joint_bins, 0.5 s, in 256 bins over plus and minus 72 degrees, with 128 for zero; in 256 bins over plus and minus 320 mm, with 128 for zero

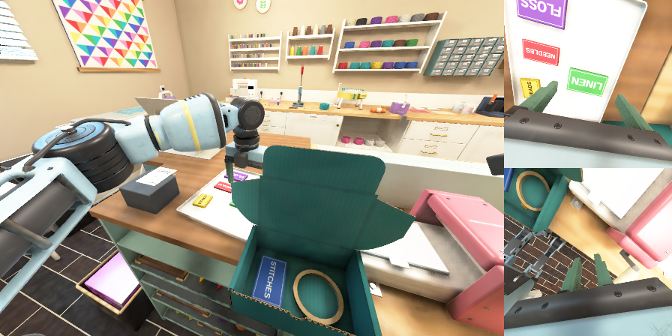R joints 147 55 -83 121 116 -105 20, 400 -238 1022, 1 0 -100, 77 -64 0, 24. L joints 136 25 -93 69 100 -96 37, 624 171 943, 0 0 -100, -13 -99 1, 107. Torso joints 314. Base. Head 18 30. Camera 229 28 1239, 82 27 -50, 31 -95 0

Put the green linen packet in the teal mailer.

128 128 128 128 128 128 128 56 122 133 124 138 125 137 132 248 127 128 128 128 128 128
